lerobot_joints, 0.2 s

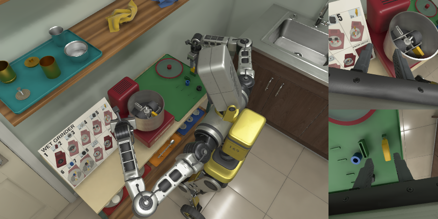R joints 87 70 -99 81 -89 79 16, 452 -458 117, 0 1 -100, -8 -100 -1, 40. L joints 125 84 -113 123 -74 48 -8, 442 241 325, 55 -54 -64, -70 -71 0, 40. Torso joints 438. Base. Camera -103 670 1348, 33 -47 -82, -81 -58 0
{"right_j1.pos": 87.0, "right_j2.pos": 69.6, "right_j3.pos": -98.6, "right_j4.pos": 80.9, "right_j5.pos": -88.8, "right_j6.pos": 78.8, "right_j7.pos": 15.6, "right_grip.pos": 36, "left_j1.pos": 125.4, "left_j2.pos": 84.2, "left_j3.pos": -113.0, "left_j4.pos": 123.1, "left_j5.pos": -74.4, "left_j6.pos": 48.3, "left_j7.pos": -7.6, "left_grip.pos": 37, "t1.pos": 437.9, "forward.pos": 0.0, "left.pos": 0.0, "turn_left.pos": 0.0}

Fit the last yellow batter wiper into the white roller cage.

{"right_j1.pos": 86.2, "right_j2.pos": 69.6, "right_j3.pos": -98.6, "right_j4.pos": 79.4, "right_j5.pos": -88.9, "right_j6.pos": 77.8, "right_j7.pos": 14.2, "right_grip.pos": 36, "left_j1.pos": 125.4, "left_j2.pos": 84.2, "left_j3.pos": -113.0, "left_j4.pos": 123.1, "left_j5.pos": -74.4, "left_j6.pos": 48.3, "left_j7.pos": -7.6, "left_grip.pos": 37, "t1.pos": 438.0, "forward.pos": 0.0, "left.pos": 0.0, "turn_left.pos": 0.0}
